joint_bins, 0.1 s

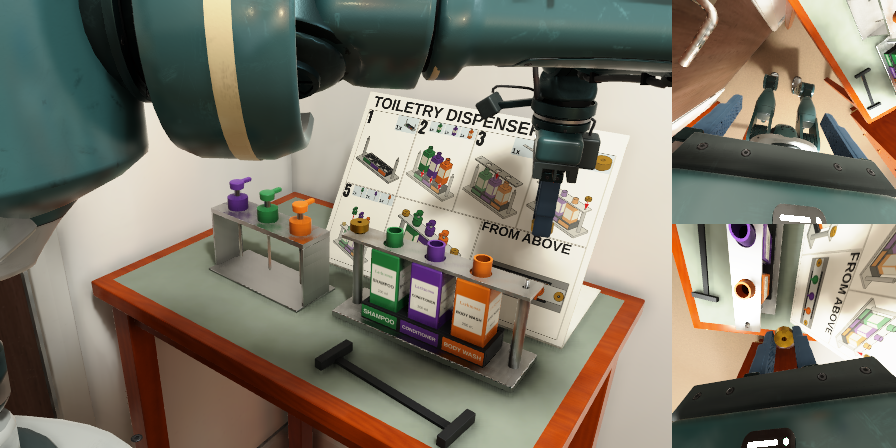R joints 54 87 -65 97 -93 78 -66, 380 -505 948, 1 1 -100, 97 -25 1, 25. L joints 167 9 -138 129 -20 50 -126, 279 73 1136, 0 0 -100, 0 -100 0, 110. Torso joints 453. Base. Camera -314 -279 1257, 91 4 -42, 5 -100 1

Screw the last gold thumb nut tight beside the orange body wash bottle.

128 128 128 129 128 128 128 45 128 128 128 129 128 128 128 255 128 128 129 123
